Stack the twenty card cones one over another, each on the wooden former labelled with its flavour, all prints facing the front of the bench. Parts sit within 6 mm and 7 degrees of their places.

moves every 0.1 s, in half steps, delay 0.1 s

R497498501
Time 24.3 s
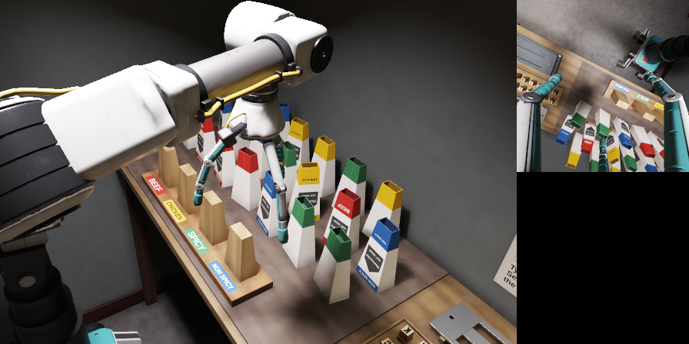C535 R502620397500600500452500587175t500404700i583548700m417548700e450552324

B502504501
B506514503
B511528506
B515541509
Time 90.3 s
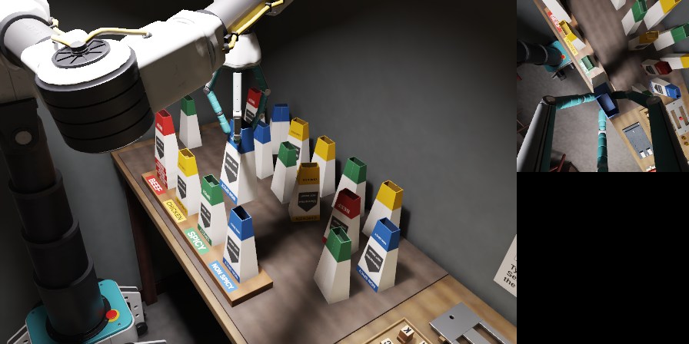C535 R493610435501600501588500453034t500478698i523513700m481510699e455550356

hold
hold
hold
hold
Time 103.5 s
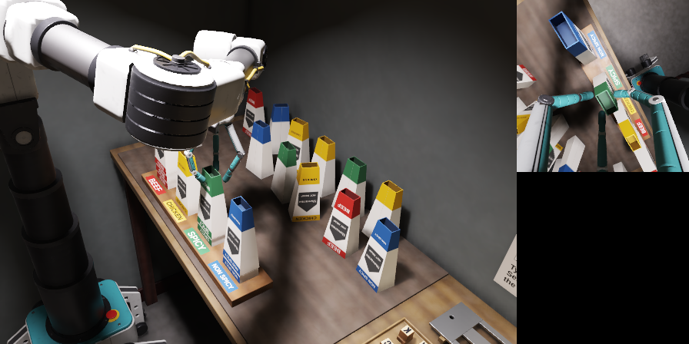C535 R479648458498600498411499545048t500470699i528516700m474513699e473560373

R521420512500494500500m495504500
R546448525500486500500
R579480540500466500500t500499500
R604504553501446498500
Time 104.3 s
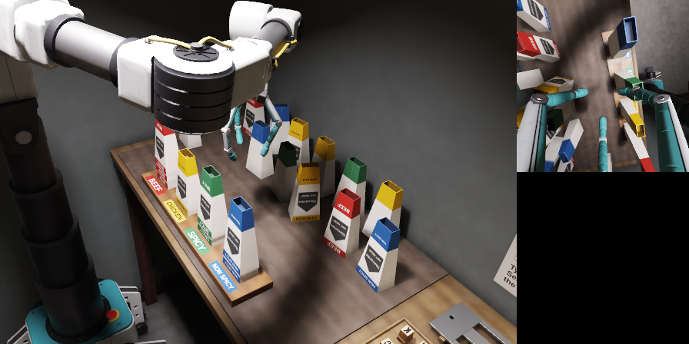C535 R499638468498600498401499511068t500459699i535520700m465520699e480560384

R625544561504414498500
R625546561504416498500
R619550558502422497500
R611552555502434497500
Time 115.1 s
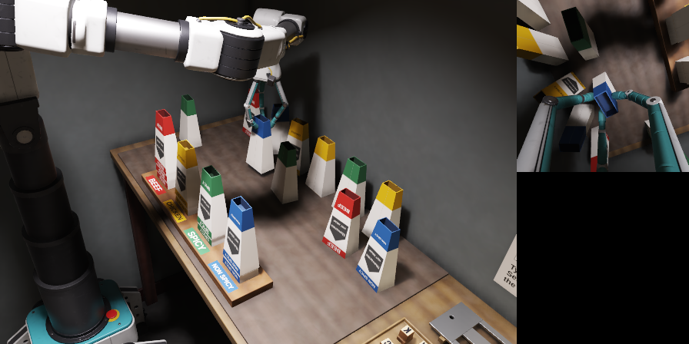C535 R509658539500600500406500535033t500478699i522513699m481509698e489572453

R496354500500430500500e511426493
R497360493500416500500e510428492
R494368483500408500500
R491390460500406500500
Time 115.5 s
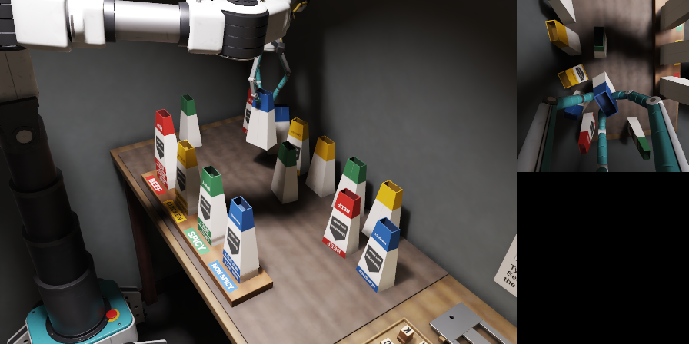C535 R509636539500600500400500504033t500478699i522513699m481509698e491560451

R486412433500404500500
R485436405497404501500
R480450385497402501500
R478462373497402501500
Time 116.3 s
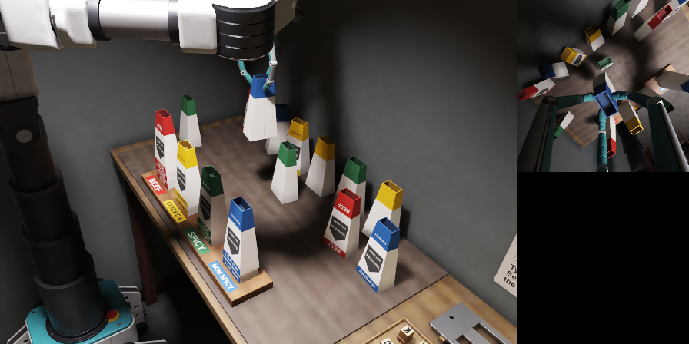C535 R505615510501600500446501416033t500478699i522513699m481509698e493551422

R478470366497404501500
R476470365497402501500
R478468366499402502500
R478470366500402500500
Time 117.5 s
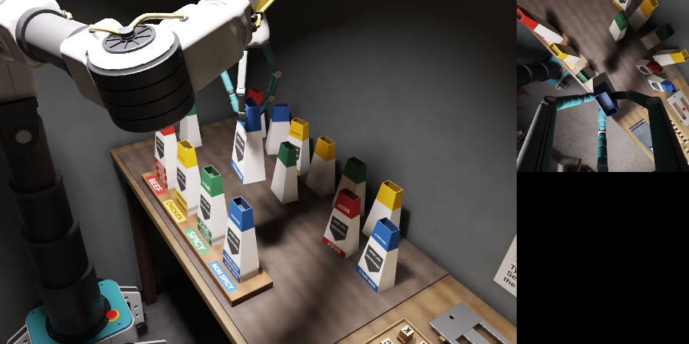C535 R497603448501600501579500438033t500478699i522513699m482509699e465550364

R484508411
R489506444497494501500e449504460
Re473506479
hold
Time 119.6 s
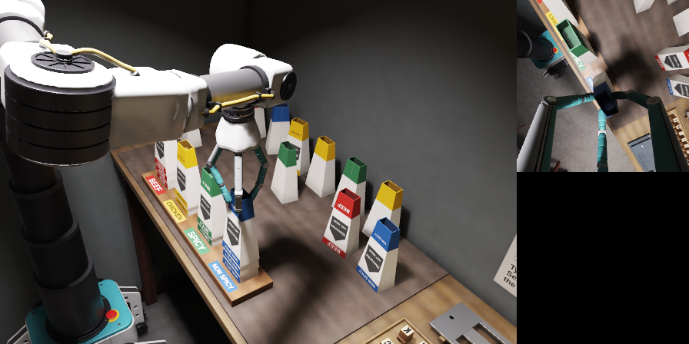C535 R494645427501600502589500455033t500478699i522513699m482509699e450552352

hold
Rt500503499m506501499
Rt500502499i494496498m505501499
Rt500501500i498499500m501500500
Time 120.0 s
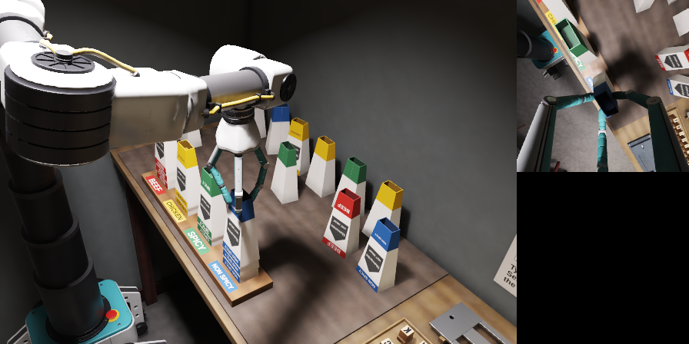C535 R494646427501600502589500455033t500478699i522513699m482509699e450552352

Rt500499500i500501500m499500500
Rt500498500i501501500m498500500
Rt500498500i501501500m498501500
Rt500497500i502501500m498502500
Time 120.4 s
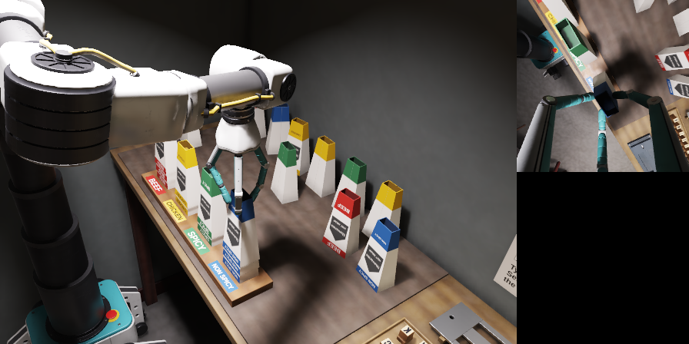C535 R494645427501600502589500455036t500477699i524515700m481509699e450552352

R497490501t500494500i504502500m494504500
R496468502t500488501i509505500m489507501
R496440502t500486501i511506500m487508501
R496416502i507504500m490507501
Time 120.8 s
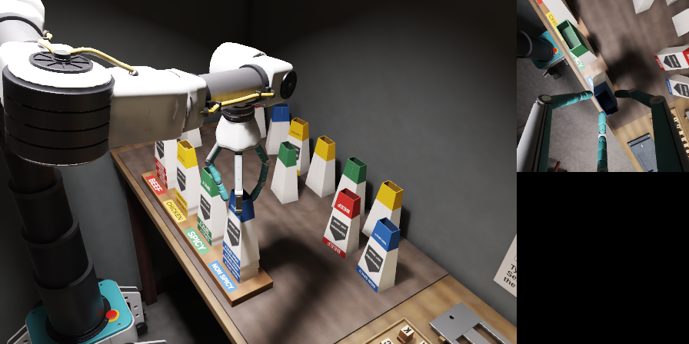C535 R494644427501600502589500454048t500470699i528517700m475513699e449552351

R501404503t500495500i503501500m495504500
R517420510
R543448519500498500500
R574484533
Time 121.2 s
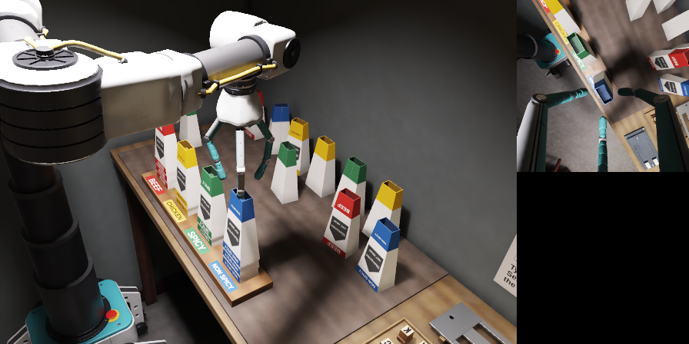C535 R495630428501600502589500454068t500460700i535520700m465520700e448551351

R600508544500496500500
R612528551499494502500
R615540553e587516573
R615548553498494499500e582512577
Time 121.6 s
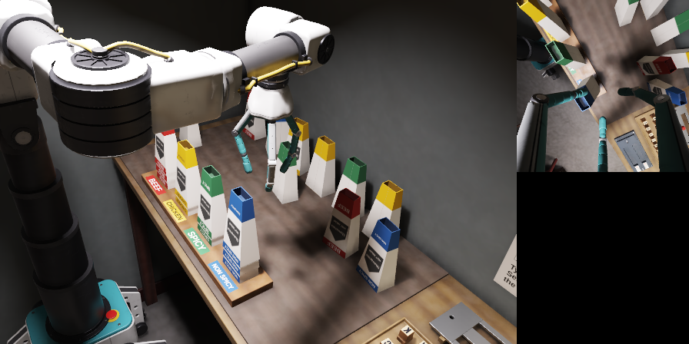C535 R511632434500600502590501457068t500459700i535520700m465520700e459553358

R616550551498494499500
R616550551498492496500
R615550550499492497500
R615552550499492497500
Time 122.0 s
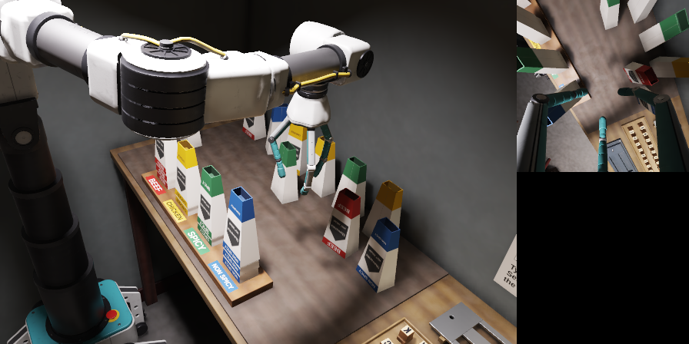C535 R529640442499600501592501460068t500459700i535520700m465520700e472555372

R613554549498494499500
R611554548
R602554545499496497500
R582546538
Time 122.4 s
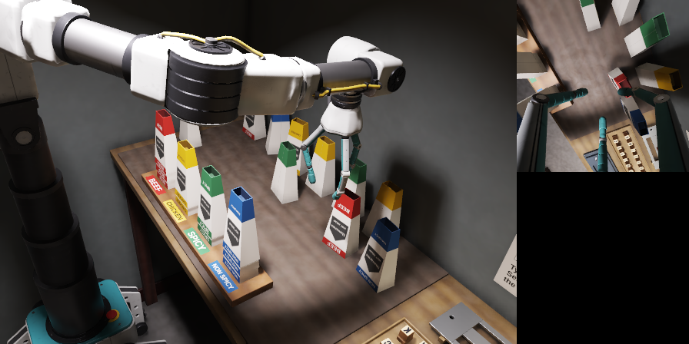C535 R548649450499600500593501463068t500459700i535520700m465520700e482560388

R558536528
R532522517
R514508508499500497500
hold
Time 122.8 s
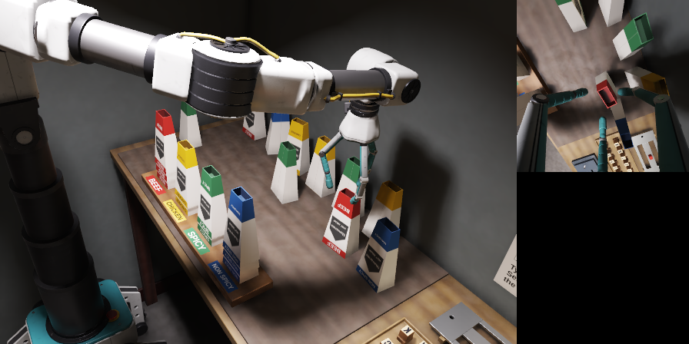C535 R557655454499600501593501464068t500459700i535520700m465520700e487564400

hold
hold
hold
R497526501t500506500i495497500m505497500
R497550501t500512500i490494500m510494500
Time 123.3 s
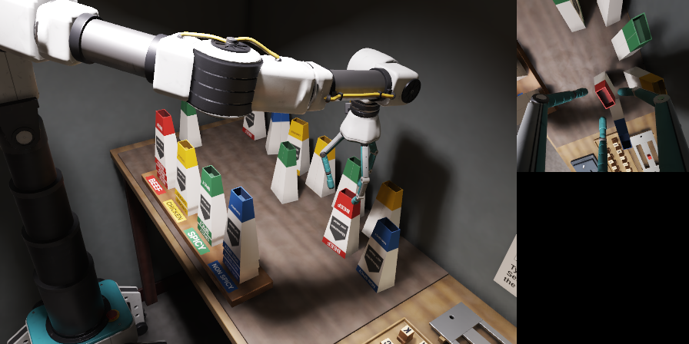C535 R558655454500600500593500464068t500460700i535520700m465520700e487564401

R497560501500498500500t500513500i489494500m510494500
R497548501t500512500i489494500m511494500
R497526501t500504499i495497499m505497499
Rt500507498i492495498m508495498
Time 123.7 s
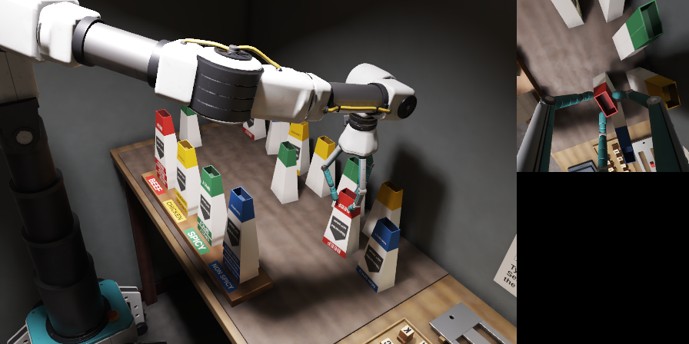C535 R558664454500600500593500465039t500475700i523513700m477513700e487567403

Rt500501500i499499500m503499500
Rt500505499i494497498m505498499
Rt500505499i492495498m506499499
R495494501t500506499i491495498
R484472507t500505499
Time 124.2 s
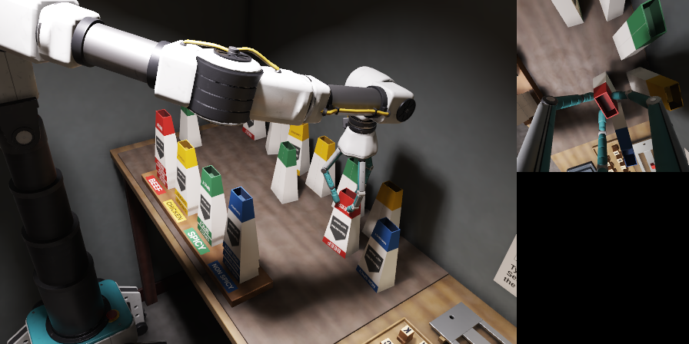C535 R558665454500600500594500465035t500477699i522513699m480510699e487568403

R470446515i492495498e496472479
R444420527t500502499i494495498m503500499
R418408539500502500500m504501499
R396408549
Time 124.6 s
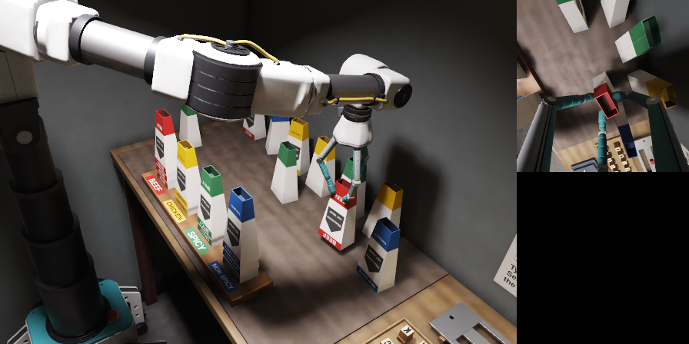C535 R553657457500600500594500465034t500478699i522513700m480510699e487565400

R385412555500504500500t500502500
R382414557
R382416557499504502500t500503499i493496498m504498499
R382416557499504502500t500504499i492495498
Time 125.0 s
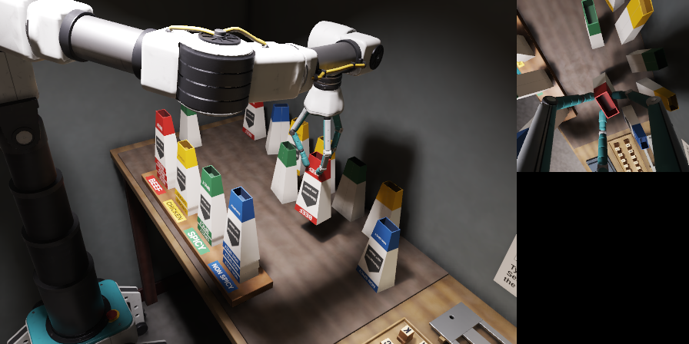C535 R536643465501600501593499463034t500478699i523513700m481511699e485559393

R380418556499504502500m505498499
R382416557t500502500i494496499m503500500
R381416559500504500500i494496498e504472505
R381416559
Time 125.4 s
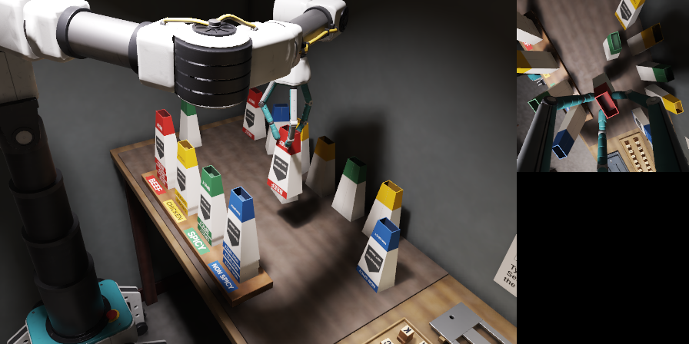C535 R518631474501600500592499461034t500478699i522513700m481510699e484555392

R379418558499504502500m504500499
R380418556499504502500
R382418557501504503500
R382418557502504501500
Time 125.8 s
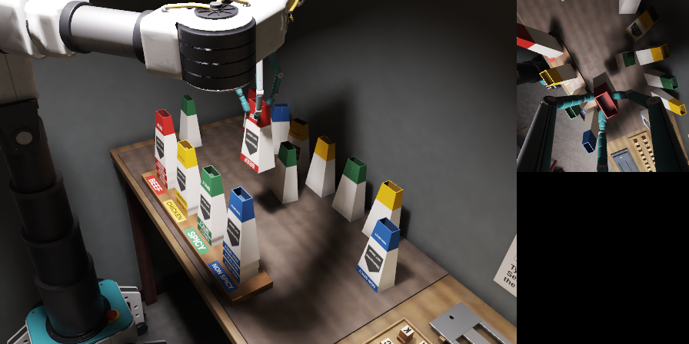C535 R500618483501600500591499459034t500478699i522513699m481510699e486551395

R382418557500504500500
R382416557500504500500e517460561
R379418558499504502500
R378420560499504502500
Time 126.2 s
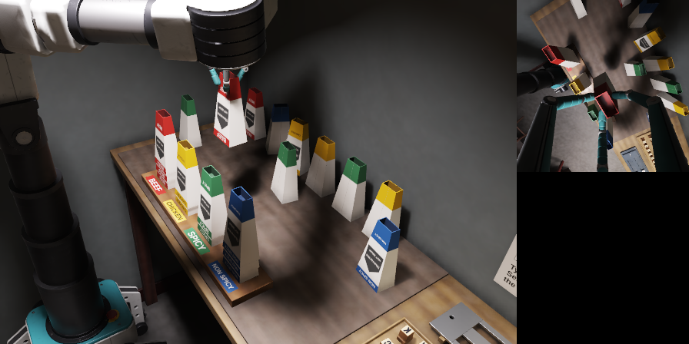C535 R482605492501600501590499457034t500478699i523513699m481510699e489546404

R376428559500504500500
R372448561500504500500
R369470563500504500500i494495498m504501499
R368496565e506476606
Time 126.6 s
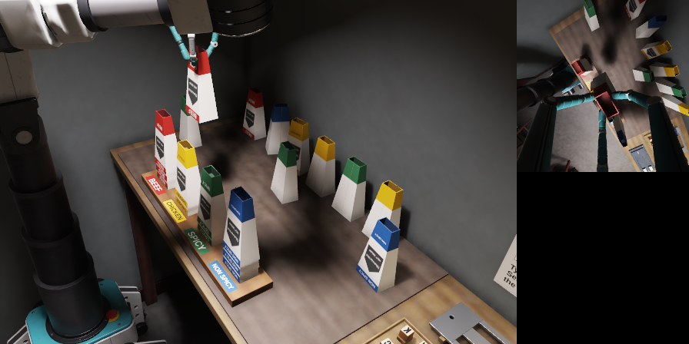C535 R463595502501600501589499455034t500478699i523513699m481510699e491539418

R373514564
R391522554i493496498m502499499
R413522541
R444514523
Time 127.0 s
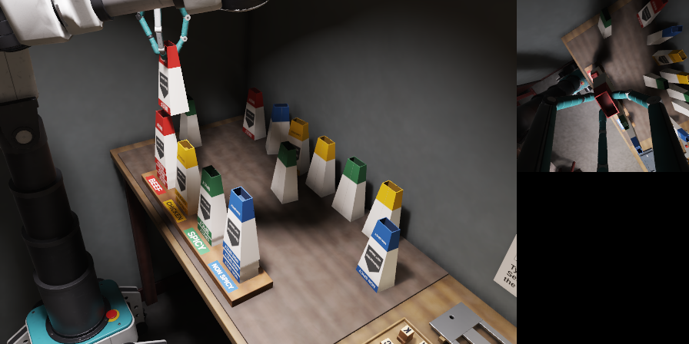C535 R445597511502600500589499454034t500478699i523513699m481510698e492535437

hold
R486502503
hold
hold
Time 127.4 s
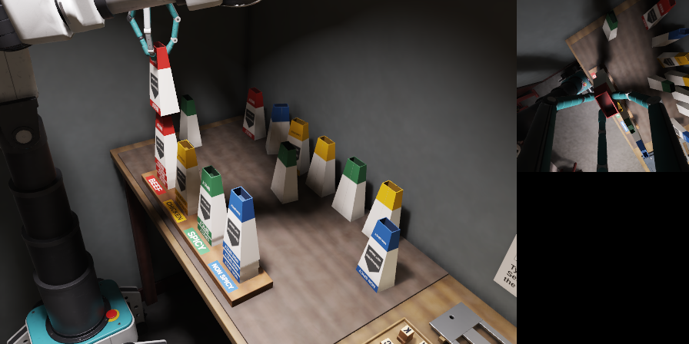C535 R440599513501600500589499454034t500478699i522513699m481510698e491535443

hold
R496526500502498501500
R496556500t500503499i494496499m504501500
R495594497503498502500
R496620500
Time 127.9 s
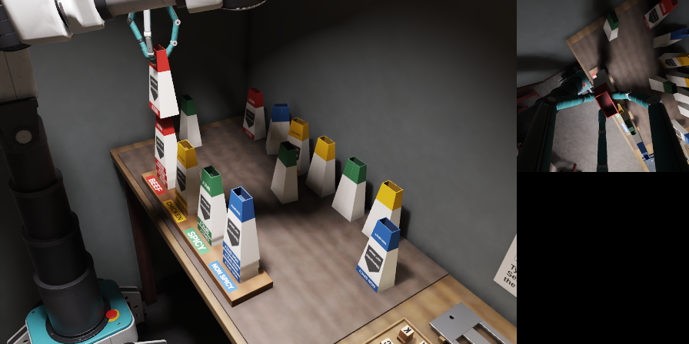C535 R439602513501600501589500455034t500478699i523513699m481510698e492537443

R496638500e506574490
R496642500i493496498m502499499
R496630500501498498500
R496610500i492495498m503498499
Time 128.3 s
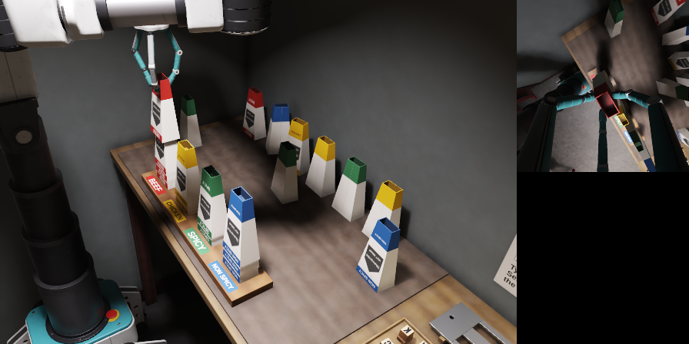C535 R439622513500600502589501455034t500479699i523513700m481510699e493548442

R496580500t500503499m505499499
R495554501t500502499i494496498m504500499
R496530502
hold
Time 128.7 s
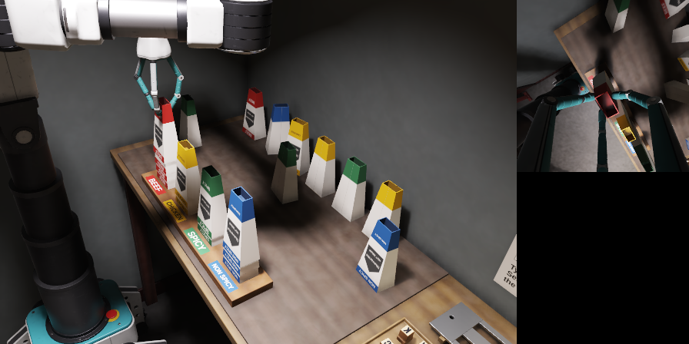C535 R439637513500600502590501456033t500479699i522513700m481510699e493556442

R497504501
hold
hold
hold
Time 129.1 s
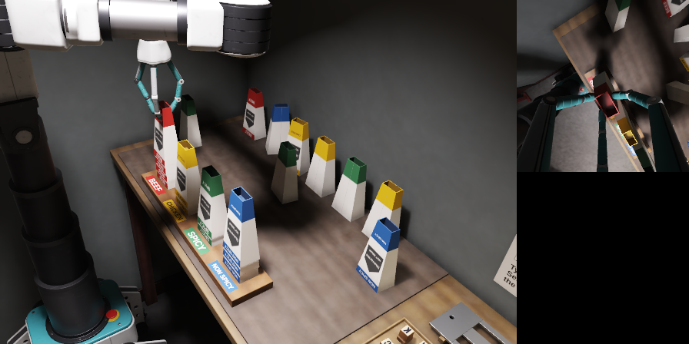C535 R439639513500600502590501456034t500478698i523513699m481510699e493558442

Rt500501500i497498499m502500500
R497500501t500499500i499500500m500500501
Ri501500500m499501500
Rt500498500i501501500m498501500
R497496501t500498500i502501500m498502499
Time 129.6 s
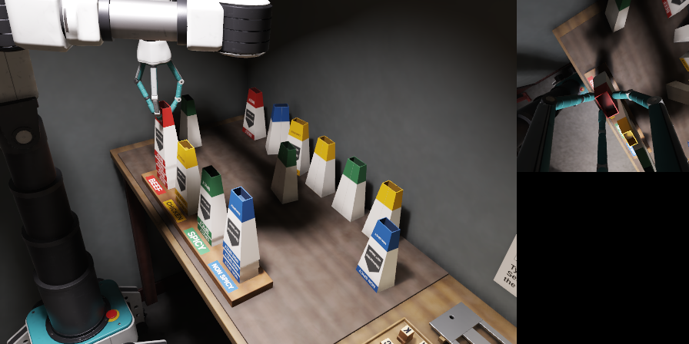C535 R439639513500600502590501456036t500477699i524514700m480510699e493558442

R497490501t500497500i502501500m497502500
R497468501t500491500i507504500m492506500
R497442501t500485501i511506500m487508501
R497416501t500487501i509505500m489508501
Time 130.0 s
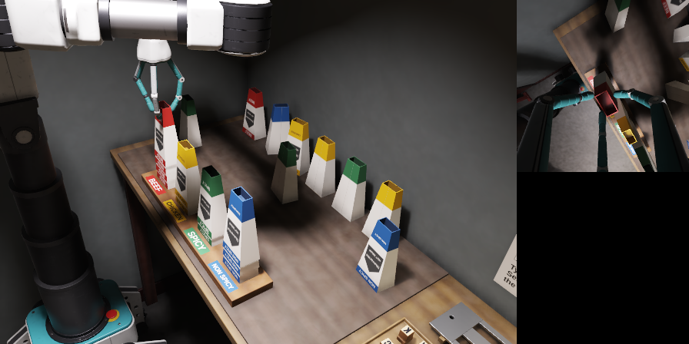C535 R439637513500600502590501456048t500470699i528517700m475514699e493557442

R500404504
R514422523m497502500
R531448549t500499500e498470515
R554484577502500497500m499500500e496486526
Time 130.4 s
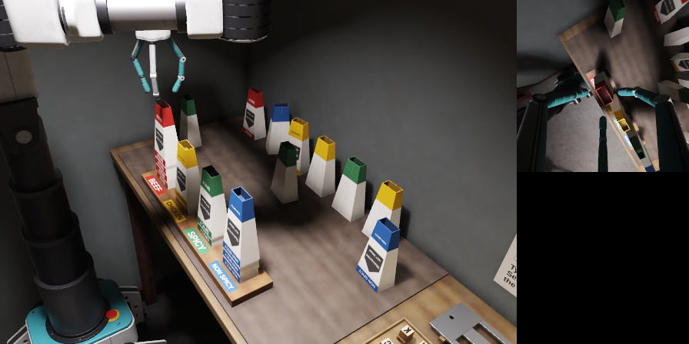C535 R441624515501600502590501456068t500460700i535520700m465520700e493550442

R570508598505500496500
R578530607509500493500
R582538612509500493500
R582546612510500492500
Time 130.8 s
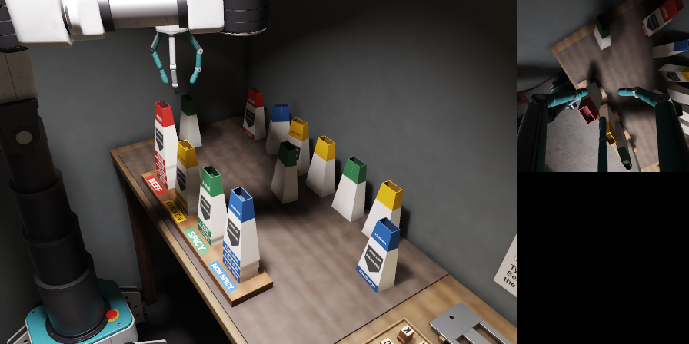C535 R451625529502600505590500456069t500460700i535520700m465520700e492549448

R583548615511500490500
R584550613511500490500
R582550612511500490500
R582550612511500490500
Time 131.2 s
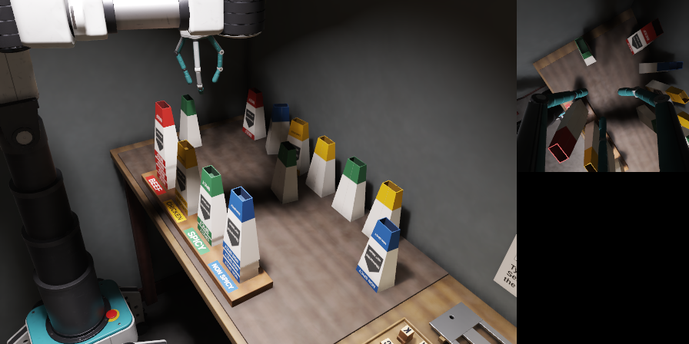C535 R463632545506599509590499456069t500460700i535521700m465520700e490554457

R584550613511500490500
R582550612512500491500
R584548613511500490500
R582548612511500490500
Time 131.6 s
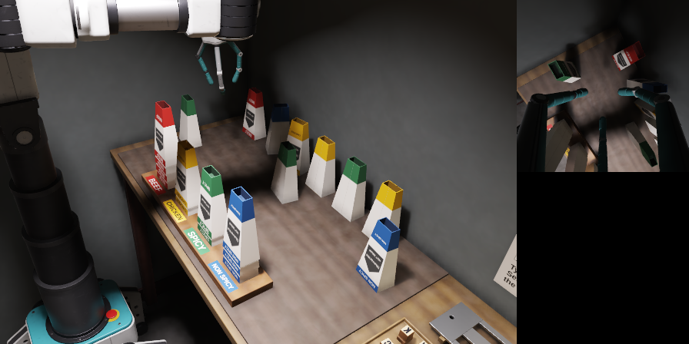C535 R479641565510599514590497456069t500460700i535521700m465520700e487559467

R582548612511500490500
R582544612510500492500
R577540609509500493500
R566530593
